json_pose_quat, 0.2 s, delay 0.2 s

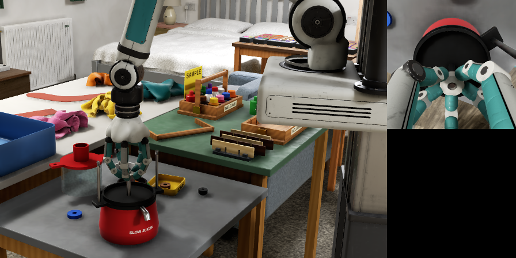R 487 7 167, 0 0 -100, -68 73 0, 25, tips 0 -20 146, 20 -6 146, 13 17 146, -12 16 146, -18 -6 146. Base. Camera 100 1291 712, 16 -94 -31, -98 -18 3
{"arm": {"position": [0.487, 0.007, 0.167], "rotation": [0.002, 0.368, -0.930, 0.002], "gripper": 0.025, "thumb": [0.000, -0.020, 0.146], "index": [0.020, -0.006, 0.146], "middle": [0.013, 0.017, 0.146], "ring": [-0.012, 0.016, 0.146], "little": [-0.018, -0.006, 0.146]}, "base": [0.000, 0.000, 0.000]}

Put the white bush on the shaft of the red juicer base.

{"arm": {"position": [0.488, 0.007, 0.129], "gripper": 0.010, "thumb": [0.000, 0.001, 0.133], "index": [-0.010, 0.002, 0.125], "middle": [-0.007, -0.008, 0.124], "ring": [0.008, -0.008, 0.125], "little": [0.009, 0.003, 0.126]}}
